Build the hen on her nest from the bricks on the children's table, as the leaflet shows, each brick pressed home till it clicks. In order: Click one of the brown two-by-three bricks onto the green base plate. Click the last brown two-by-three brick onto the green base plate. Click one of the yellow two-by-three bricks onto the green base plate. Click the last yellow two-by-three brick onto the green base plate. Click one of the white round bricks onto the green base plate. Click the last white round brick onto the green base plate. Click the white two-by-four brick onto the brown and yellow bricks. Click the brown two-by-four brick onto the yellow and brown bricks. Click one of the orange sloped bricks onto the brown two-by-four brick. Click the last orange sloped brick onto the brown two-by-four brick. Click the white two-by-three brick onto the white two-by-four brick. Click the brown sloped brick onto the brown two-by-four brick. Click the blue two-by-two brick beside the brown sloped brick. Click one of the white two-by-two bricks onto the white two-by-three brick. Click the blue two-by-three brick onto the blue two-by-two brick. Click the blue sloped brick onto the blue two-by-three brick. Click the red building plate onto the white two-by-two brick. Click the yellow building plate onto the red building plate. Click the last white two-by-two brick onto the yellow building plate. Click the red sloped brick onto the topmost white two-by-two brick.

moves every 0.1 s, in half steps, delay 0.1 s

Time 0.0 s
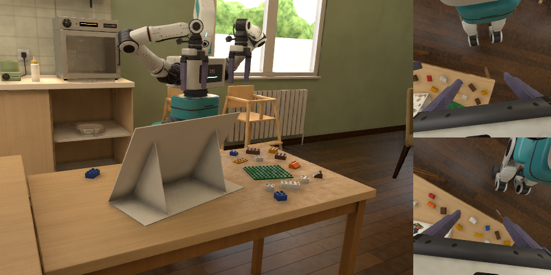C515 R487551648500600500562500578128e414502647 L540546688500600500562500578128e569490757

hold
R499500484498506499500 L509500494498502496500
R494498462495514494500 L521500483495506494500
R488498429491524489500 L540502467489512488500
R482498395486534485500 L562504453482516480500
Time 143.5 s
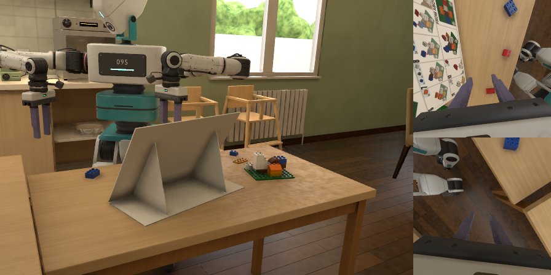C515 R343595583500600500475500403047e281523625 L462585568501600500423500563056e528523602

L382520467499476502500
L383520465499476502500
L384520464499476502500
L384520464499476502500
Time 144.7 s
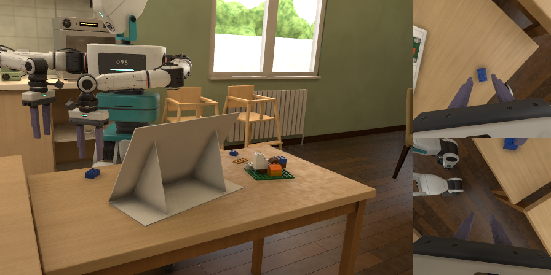C515 R343595583500600500475500403047e281523625 L400608549501600501403500524056e468533578

L501520498
hold
L501502498
hold
hold
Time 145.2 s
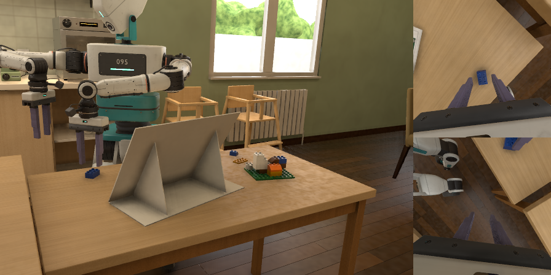C515 R343595583500600500475500403047e281523625 L400610549500600500403500524056e469535578

hold
hold
R498500499
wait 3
L500512500
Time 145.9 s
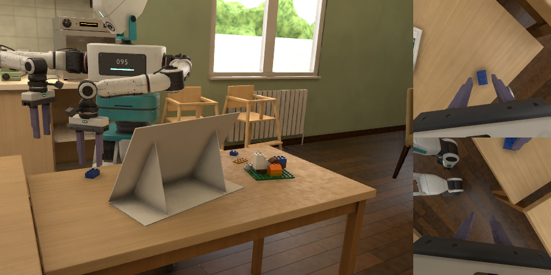C515 R342595583500600500475500403047e281523625 L400610549500600500403500524056e469535578

L500526500
L500536500
L501538498
L501530498
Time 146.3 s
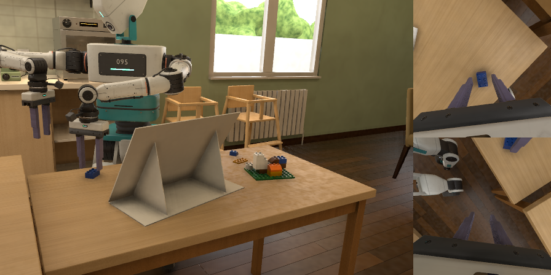C515 R342595583500600500475500403047e281523625 L400616549500600500403500524056e468538578

L498518499499500502460
L499508502499500502460
L500502500500500500460
L500500500500500500460
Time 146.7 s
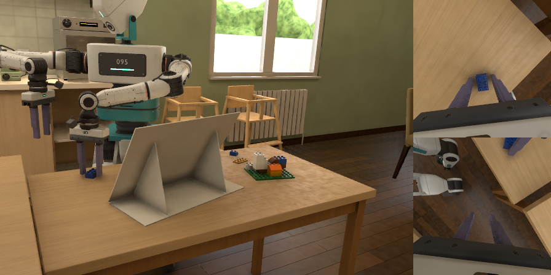C515 R342595583500600500475500403047e281523625 L400620549500600500403500524033e468540579

L500500500500500500490
L500500500500500500490
L500496500500500500490
L500476500
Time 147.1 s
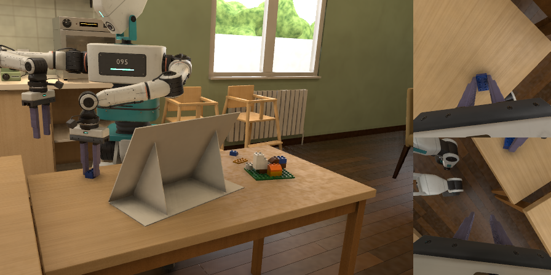C515 R342595583500600500475500403047e281523625 L400620549500600500403500524031e468539579

L504450501
L523426506500504500500
L547416513501508498500
L577434522501514498500
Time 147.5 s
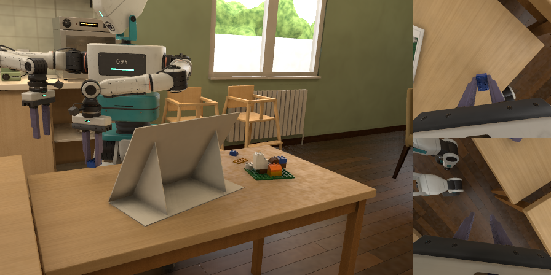C515 R342595583500600500475500403047e281523625 L405605550500600499404500527031e475532578

L602460532501518498500
L614478535503520499500
L619486536503520499500
L619488536503520499500
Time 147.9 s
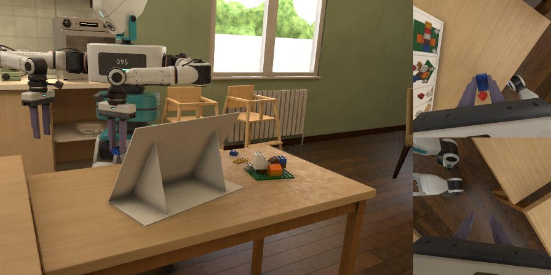C515 R342595583500600500475500403047e281523625 L429598558499600499409500541031e500528583

L616488536501522498500
L616488536502522497500
L617488535502520497500
L620488534503520499500
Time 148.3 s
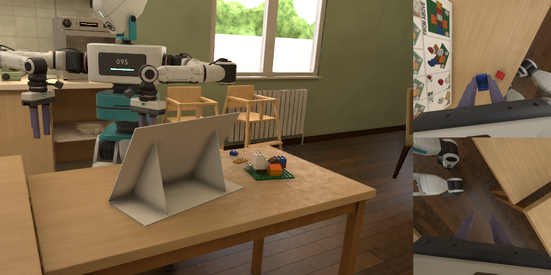C515 R342595583500600500475500403047e280523625 L455595565500600499417500555031e523527597

L619488536503520499500
L618488533501520498500
L618488530501522498500
L618488523501522498500
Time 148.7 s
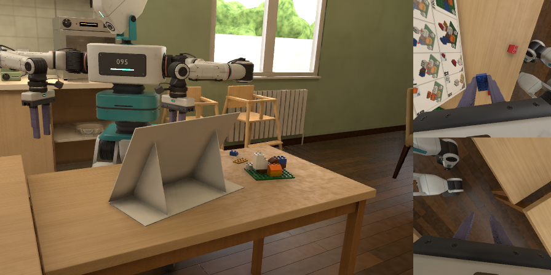C515 R342595583500600500475500403047e281523625 L481593573499600499427500568031e540527620

L620488517501520498500
L620488512501520498500
L620488510501520498500
L620488505501520498500
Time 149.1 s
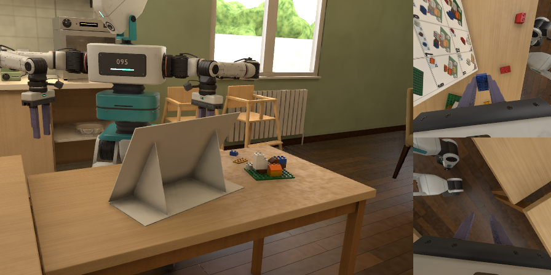C515 R342595583500600500475500403047e281523625 L508590576499600500438500579031e547527640

L620488505499520497500
L620488505499520497500
L621486504499522497500
L621486504501522498500
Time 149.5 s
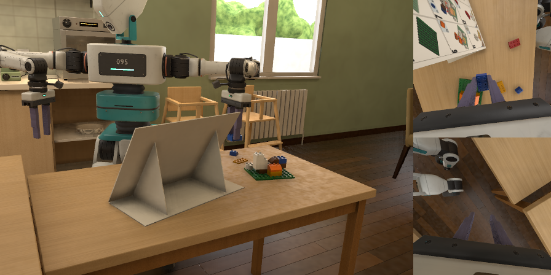C515 R342595583500600500475500403047e281523625 L535587577499600500451500587031e549527651

L620488505501520498500
L620490502499520497500
L620492502499520497500
L614510503499520497500
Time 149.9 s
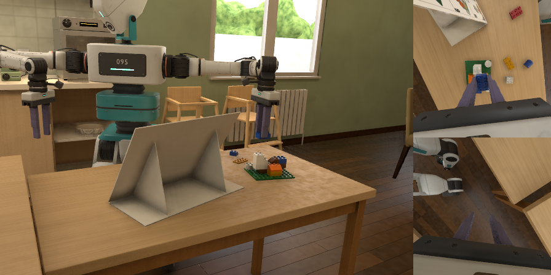C515 R342595583500600500475500403047e281523625 L562584579499600500465499594031e549526651

L603532503499518497500
L565558501499512497500
L526570498
L505560496
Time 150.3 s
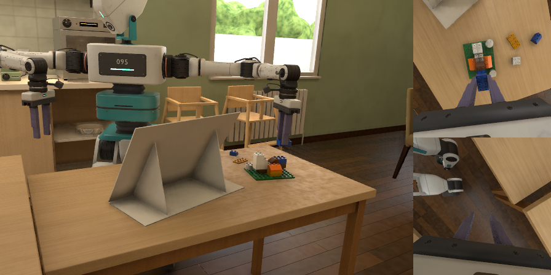C515 R342595583500600500475500403047e281523625 L577596579499600500474499597031e549527649

L499540497
L498520499
hold
hold
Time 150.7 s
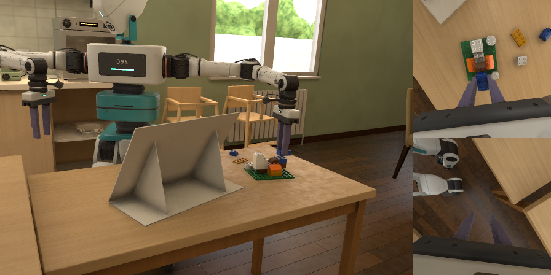C515 R342595583500600500475500403047e281523625 L577601579500600500474500597031e549528648

L500504500
L500508500
L500510500
L500512500
L500516500
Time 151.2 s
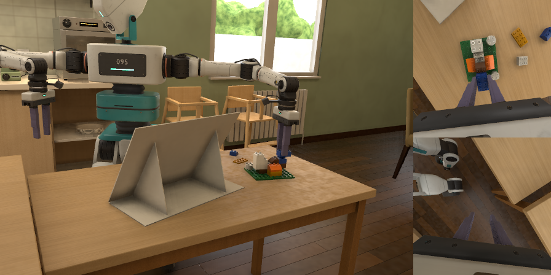C515 R342595583500600500475500403047e281523625 L577603579500600500474500597031e549528648

L500520500
L500526500
L500524500
L500526500
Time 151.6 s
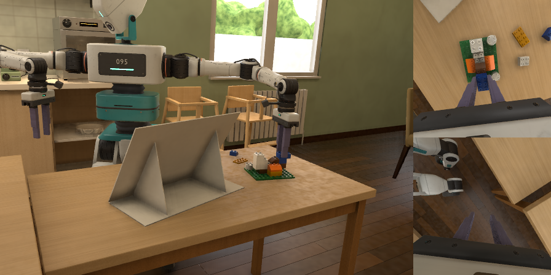C515 R342595583500600500475500403047e281523625 L577604579500600500474501596031e549528648

hold
hold
L500512500
R504498498 L500502500500500500516
L500500500
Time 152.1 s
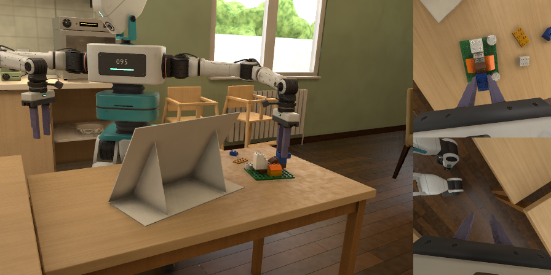C515 R342596583500600500475500403047e281523625 L577604579500600500474500596031e549528648

hold
hold
hold
hold
L500496500
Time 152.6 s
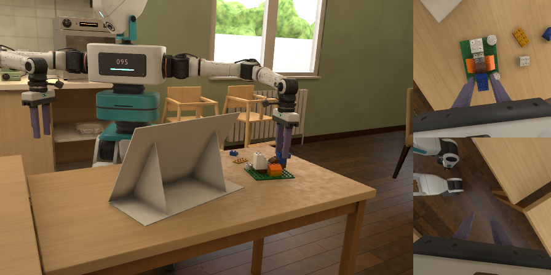C515 R342595583500600500475500403047e281523625 L577604579500600500474500596047e549528648

L500480500
L494462498500500500510
L466450493500496500500
L436448487500490500500
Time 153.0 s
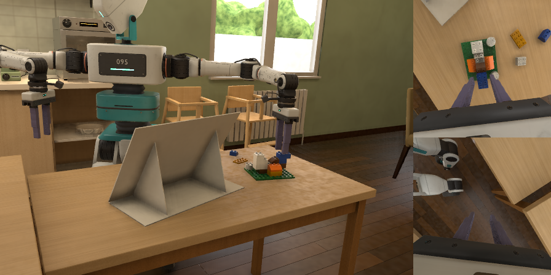C515 R343595583500600500475500403047e281523625 L574597578500600499473501596047e549527650

L414472484502486501500
L398500483502486501500
L389514484500486500500
L389518492499484502500
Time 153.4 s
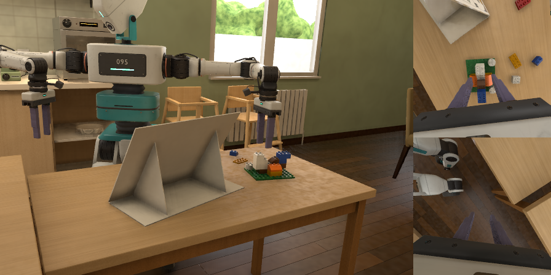C515 R342595583500600500475500403047e281523625 L552594575501600500462501593057e549527650

L390520502501484503500
L390522512501484503500
L394522524501484503500
L397520533501486503500
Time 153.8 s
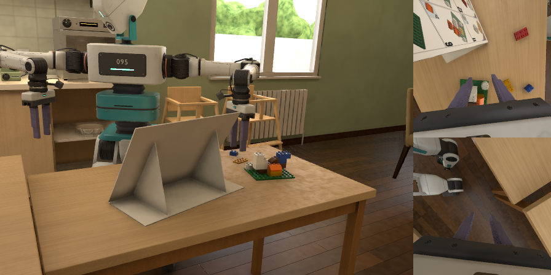C515 R342595583500600500475500403047e281523625 L528599577501600500451501587057e549527649

L401522538501486503500
L405526539502486501500
L424532533502488501500
L444536525501492503500
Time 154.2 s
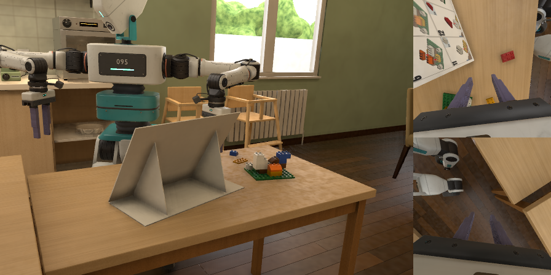C515 R342595583500600500475500403047e281523625 L507605585501600500443500582057e548528647

L468534514
L487526505499498502500
L497514501
L500504500500500500500
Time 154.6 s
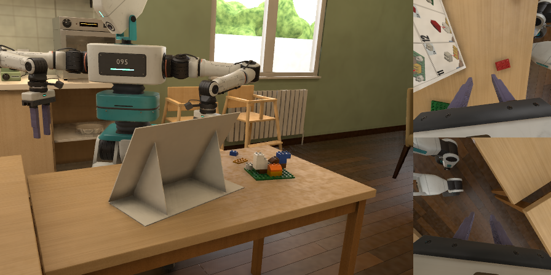C515 R343595583500600500475500403047e281523625 L503610587500600500441500581057e548529646

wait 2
B501500501
B502500508
B503500520
R501500498 L503500499 B506500535
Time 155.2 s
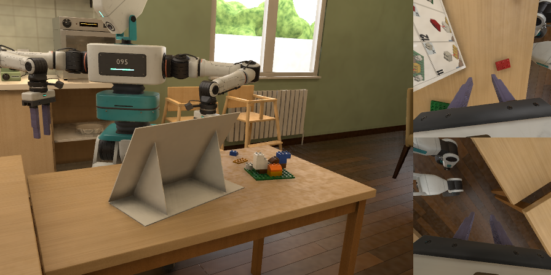C515 R344595581500600500477500403047e282523620 L504610588500600500439500580057e549529649

B508500548
L502500501 B510501557
B511501564
R503500499 B511501569
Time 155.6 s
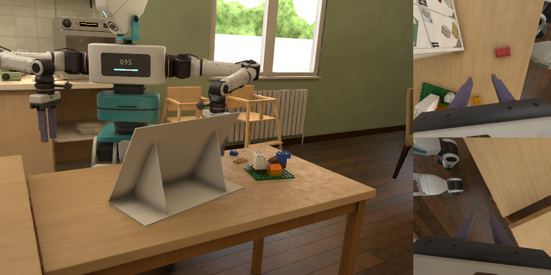C515 R359595568500600500493500400047e293523595 L516610600500600500428500569057e551529669

B511501571
B511501569
B511500563
B509500555
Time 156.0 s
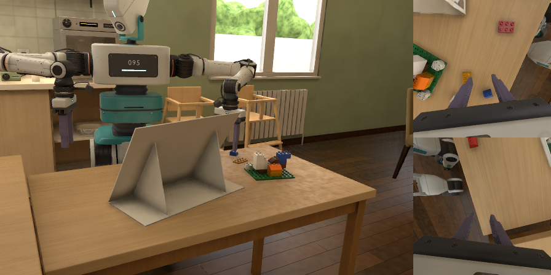C515 R383595554500600500514500401047e312523566 L529610619500600500415500552057e548529694

B507500545
L500500500 B505500533
R497500501 B503500519
L499500497
